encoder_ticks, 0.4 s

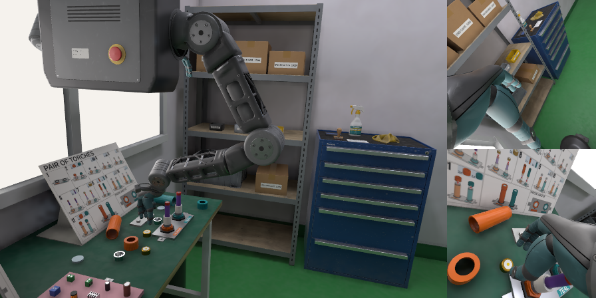R joints 2 37 -85 109 -25 -45 51, 139 -5 71, 0 0 -100, 64 77 0, 41, tips 15 18 125, 24 75 126, 6 75 125, -10 40 66. L joints 62 -5 -6 74 19 -101 -18, 680 99 589, 0 1 -100, -82 58 0, 96, tips 15 12 123, 21 -106 124, 4 -106 125, -13 -107 122. Torso joints 556. Base. Camera -742 -505 563, 94 24 -22, 26 -97 4
2068,2469,1078,3289,1767,1542,2626,41,15,18,125,24,75,126,6,75,125,-10,40,66,2754,1993,1975,2884,2268,901,1848,96,15,12,123,21,-106,124,4,-106,125,-13,-107,122,556,0,0,2048

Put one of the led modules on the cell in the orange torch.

2061,2450,1084,3237,1751,1574,2640,41,15,18,125,24,74,126,6,75,125,-10,40,66,2754,1993,1975,2884,2268,901,1848,96,15,12,123,21,-106,124,4,-106,125,-13,-107,122,555,0,0,2048
